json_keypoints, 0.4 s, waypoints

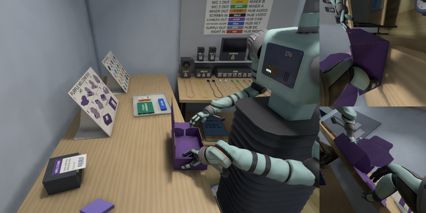R 340 -164 9, 59 33 -74, 65 36 67, 37, tips 13 14 104, 17 64 105, 3 64 105. L 464 113 20, 70 2 -71, 6 99 9, 3, tips 9 -31 103, 16 -46 104, 2 -47 104. Base. Camera 600 625 590, -7 -87 -48, -100 10 -2
{"right": {"points": [269.5, -203.8, 98.2, 321.6, -174.6, -9.7, 358.4, -154.2, 28.6], "thumb": [13.0, 14.2, 104.4], "index": [17.4, 63.6, 105.4], "middle": [3.4, 63.9, 105.1]}, "left": {"points": [379.5, 110.6, 105.9, 464.3, 124.9, 21.4, 463.0, 101.6, 19.4], "thumb": [9.0, -30.6, 103.1], "index": [16.3, -46.4, 103.7], "middle": [2.4, -46.8, 103.5]}, "base": [0.0, 0.0, 0.000]}

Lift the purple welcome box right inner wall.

{"right": {"points": [292.7, -204.7, 97.1, 344.5, -175.7, -10.9, 381.1, -155.4, 26.9], "thumb": [13.1, 14.2, 104.4], "middle": [3.6, 63.6, 105.4]}, "left": {"points": [378.9, 110.7, 98.5, 464.7, 123.5, 15.0, 463.6, 103.6, 13.2], "thumb": [16.5, -60.4, 87.2], "index": [16.7, -29.1, 94.9], "middle": [3.5, -38.7, 99.7]}, "base": [0.0, -0.1, 0.000]}
